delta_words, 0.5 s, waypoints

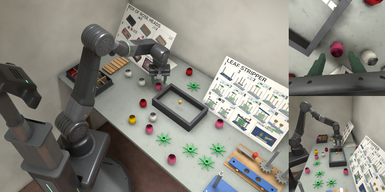R 77 1081 1008, 0 100 8, -100 0 -1, 54. Base. Camera 1151, 0 77 64, 100 0 0

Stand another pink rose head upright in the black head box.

R down 25 close 18 B500500500
